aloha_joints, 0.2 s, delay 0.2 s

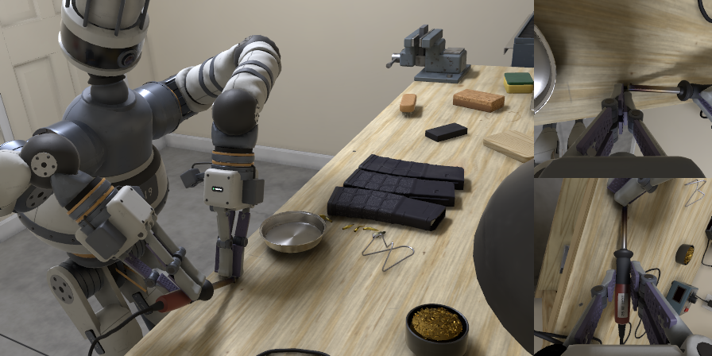R joints 165 80 55 126 -87 -68 113, 425 -290 65, 57 21 -79, 72 33 61, 20. L joints 134 -8 76 68 -55 -65 75, 413 -174 22, 4 -35 -94, 9 -93 35, 0. Torso joints 401. Camera 853 -731 499, -48 76 -43, 86 50 -9
[2.339, -0.131, 1.330, 1.191, -0.960, -1.126, 1.312, 0.00, 2.880, 1.393, 0.956, 2.192, -1.511, -1.179, 1.964, 0.17, 0.401]

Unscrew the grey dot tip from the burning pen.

[2.375, -0.097, 1.345, 1.228, -0.935, -1.145, 1.319, 0.00, 2.875, 1.388, 0.953, 2.187, -1.512, -1.173, 1.963, 0.00, 0.401]
